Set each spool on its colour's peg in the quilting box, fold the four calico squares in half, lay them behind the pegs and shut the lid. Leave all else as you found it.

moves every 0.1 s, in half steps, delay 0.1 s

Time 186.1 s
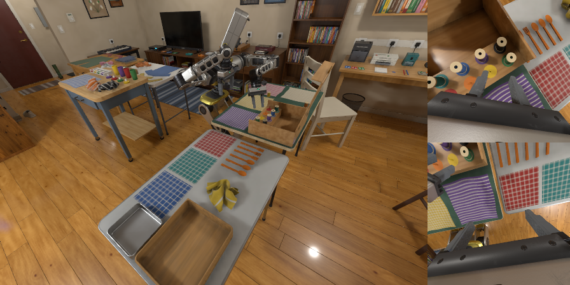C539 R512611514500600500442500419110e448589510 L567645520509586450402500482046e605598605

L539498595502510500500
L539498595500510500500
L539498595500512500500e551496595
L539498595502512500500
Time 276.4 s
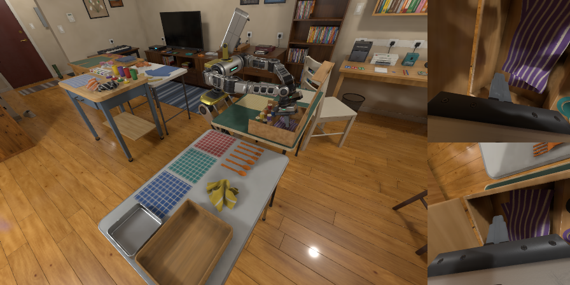C539 R602656474524594476423533555000e519600506 L628656513532586461428549550000e607607606

R502510498 L500512496
R502510498 L500512496
R502510498 L500510496498500498500
R502512498 L502510496
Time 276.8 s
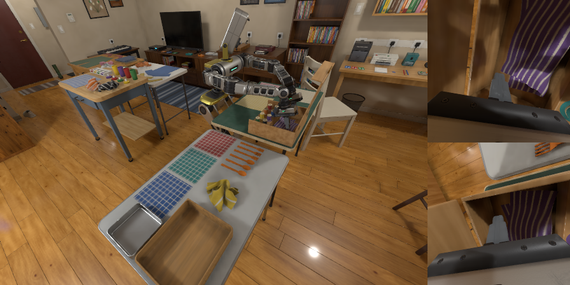C539 R602658474524594476423534554000e520601506 L629659512532586460429549550000e607608606

R500512496 L502512496
R500512496 L502512498
R502512498 L502512498
R502510500 L502510496498502500500
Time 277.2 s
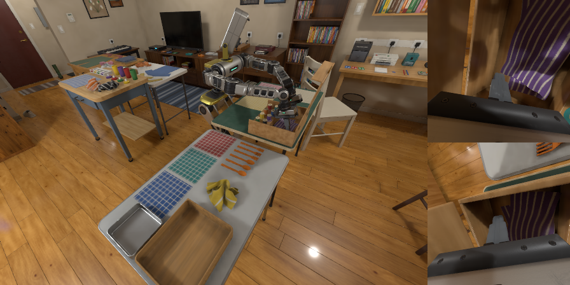C539 R603661473524594476423534554000e520602507 L629661512532586460429550550000e607610606

R502510498 L502510496
R502510496 L502510498
R502512498 L502512498
R500512498498500500500 L502512496
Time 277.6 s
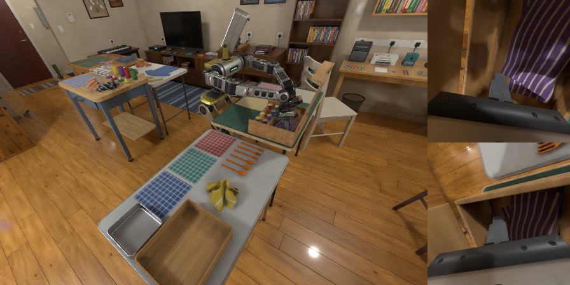C539 R603663473524594475423534554000e521603507 L629663511532585459430551550000e606611606

R500512498 L500512496
R502512498 L500510496
R502512498 L502510498498500502500
R502512498 L504510498
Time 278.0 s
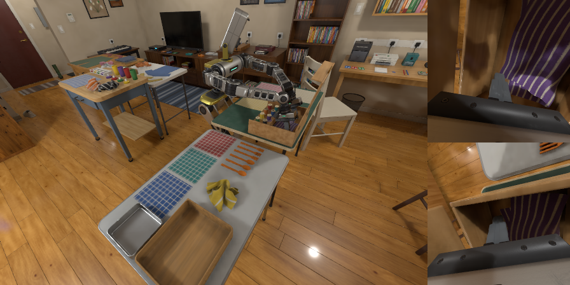C539 R603666472524594475423534554000e522605507 L630666510532585459430551550000e605613605

R502510498 L504512498
R502510498 L500512496
R502512498 L502512496
R502512498 L502510498
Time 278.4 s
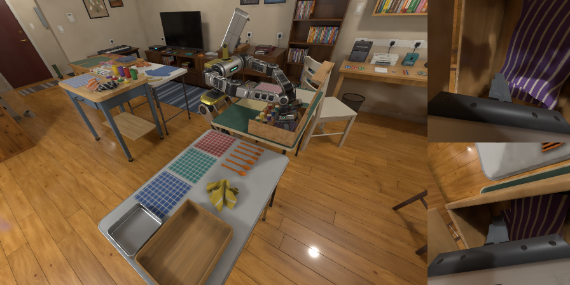C539 R604668472524594475423534554000e522606508 L630668510531585458429550549000e605614604

R502512498 L502510498498502500500
R500510498 L502510498
R502510498 L502512496
R502512498 L502512496
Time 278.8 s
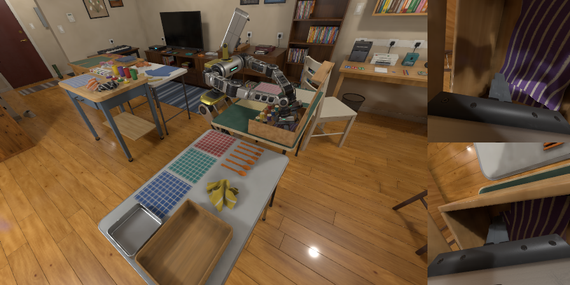C539 R604670472524594475423534554000e523607508 L631670509531585457430551550000e604616604

R502512498500500502500 L500512496
R500512498 L502510498
R502510498 L502508498
hold
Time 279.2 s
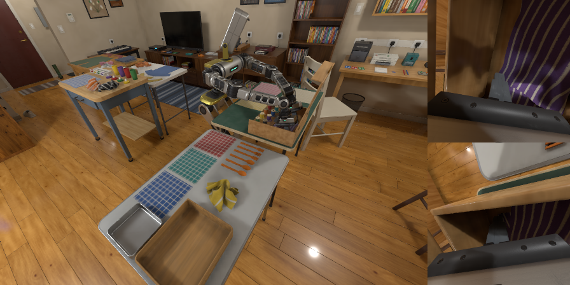C539 R604673471523594475423534554000e524609509 L631673509531585457430551550000e603617603

R500500500
hold
hold
hold
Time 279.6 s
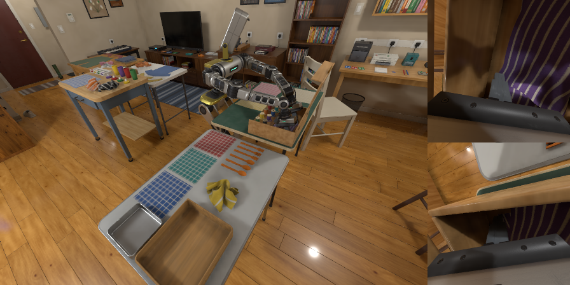C539 R604673471523594475423534554000e525609509 L631673508531585457430551550000e602617603

R500502500 L500502498
R502504500 L502504498
R502504498 L500504498
R502504498 L500504498
R500504500 L502504498
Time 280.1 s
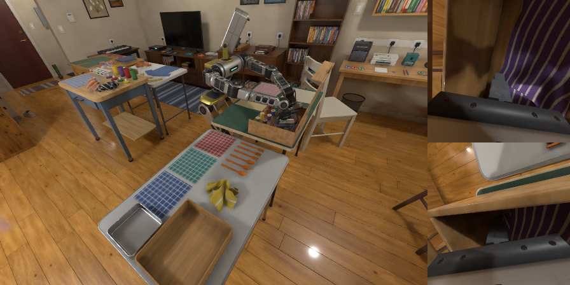C539 R605674471523594475423534554000e525610509 L631674508531585457430551550000e602618602

R500504500 L502504498
R500504500 L502504498
L500504498
L502504500
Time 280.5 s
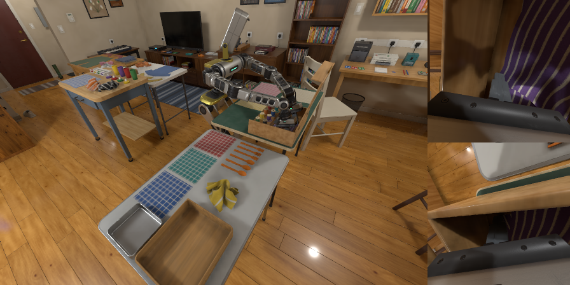C539 R605674471523594475423534554000e525610509 L632674508531585457430551550000e601618601

R500502498498502500500 L502506500
R498502496496502502500
R498502494494502504500 L502508502500498498500
R498502494494502504500 L504508502502498498500
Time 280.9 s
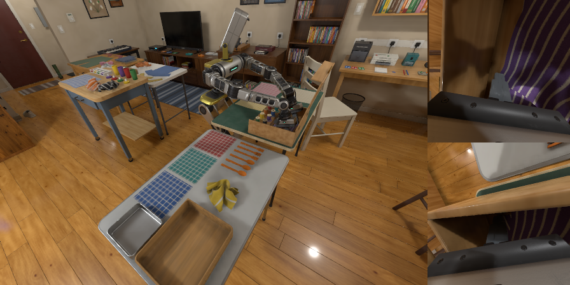C539 R604675470522594473423534554000e525610510 L632675507531585457430551549000e600618601

R496502492494504504500 L504506504
R496504492494502504500 L504506506
R498504492494502504500 L504508506502498500500
R496504492496504504500 L504508504
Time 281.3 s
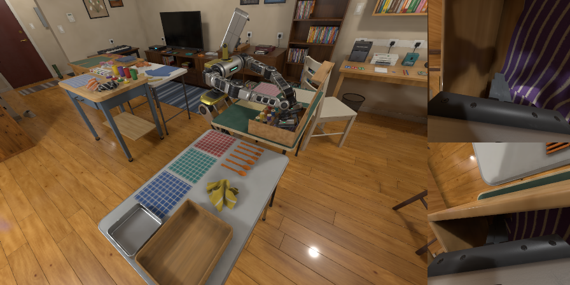C539 R604675469519593468423534554000e527610510 L632675508532584457430552549000e601618601

R494504490494504506500 L504506504504498498500
R496504492494502506500 L504506506
R496504494494502504500 L504508506
R496504492494502504500 L504508504502498500500
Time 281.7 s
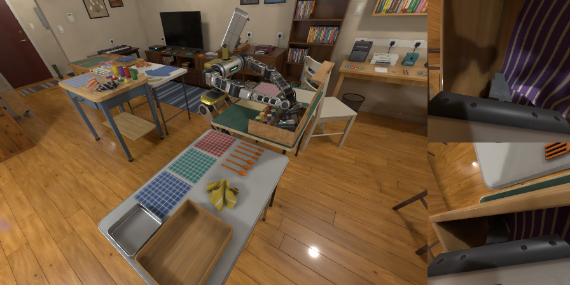C539 R603675468516592464423534554000e528610511 L633675509534585459430552549000e600618601

R494504492494502506500 L504508504
R496502494494502506500 L504506506
R494502492494504504500 L504508506504498500500
R494502492494504504500 L504508504
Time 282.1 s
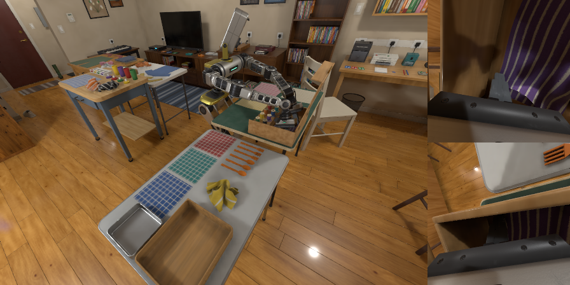C539 R602675466512591460423534554000e529610512 L633675509534585459430552549000e601618602

R496502494496502504500 L504508504
hold
hold
hold
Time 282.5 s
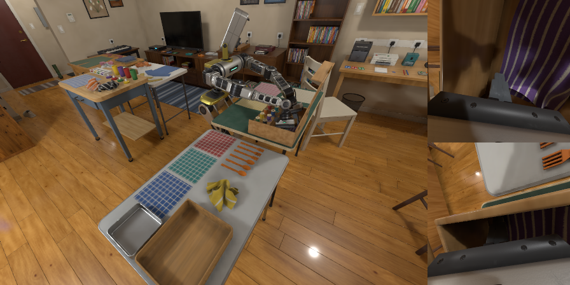C539 R601675465509590457423534554000e530610513 L634675510535585460430551549000e600618601

hold
R500488500 L500492504
R498472502 L498476504
R496460504 L496462504500500498500
R496458508 L494456506
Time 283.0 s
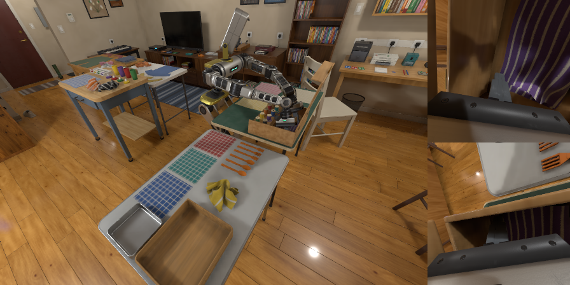C539 R601671466509590457423534554000e529608512 L633672510535585461429551549000e602617602

R498452516508498496500 L492454510502500502500
R500448526514496494500 L488448514504498504500
R500444532518494492500 L484444516506500504500
R499442536518492492500 L482442518508500504500
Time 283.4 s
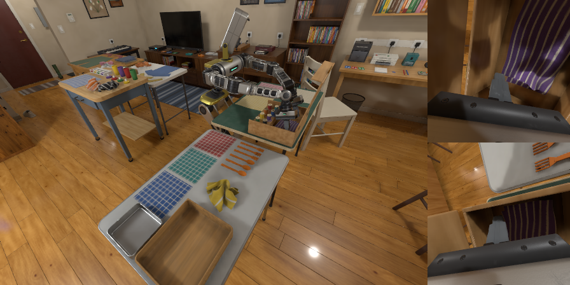C539 R600661470513592463423533555000e525602509 L631661512534586463429550550000e605612604

R493438538518494494500 L482440524512498506500
R489438540518494496500 L476438528514498510500
R485438542518496498500 L478438532516496512500e496454498
R483440540516496498500 L478440532516496512500
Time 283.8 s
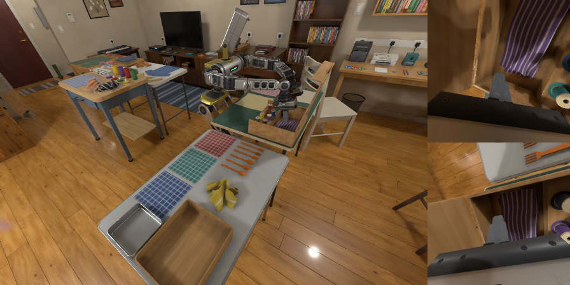C539 R599648478518595476422529555000e519596507 L627648518529591470426541553000e607604606

R485450534514496498500 L480450526514498510500
R490464526510498498500 L484464518512498506500
R494482514506498500500 L492480510
L498494504502500502500
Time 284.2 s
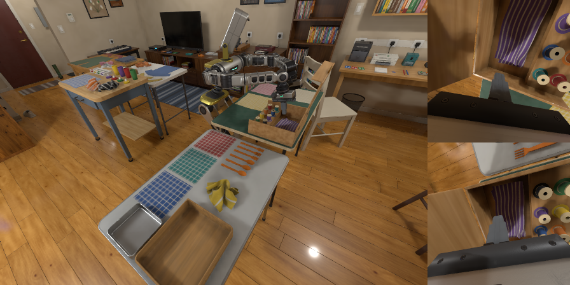C539 R596638484520597485421525556000e515592506 L623638523524595480422532555000e605597605

R500500500 L502500500
hold
R500500502500502500540 L498500502500500500540
R494500518502502502540 L494500516502500500540
